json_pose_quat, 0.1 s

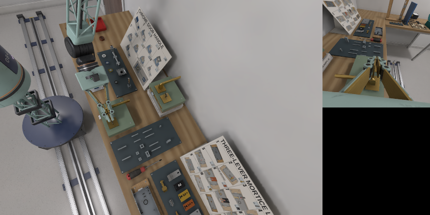R 459 -455 136, -1 -76 -64, -100 2 0, 3. Base. Camera 471 -761 891, 30 29 -91, 87 -46 14
{"arm": {"position": [0.459, -0.455, 0.136], "rotation": [0.301, 0.636, -0.646, 0.296], "gripper": 0.003}, "base": [0.000, 0.000, 0.000]}

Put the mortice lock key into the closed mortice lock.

{"arm": {"position": [0.459, -0.455, 0.126], "rotation": [0.300, 0.637, -0.645, 0.295], "gripper": 0.000}}
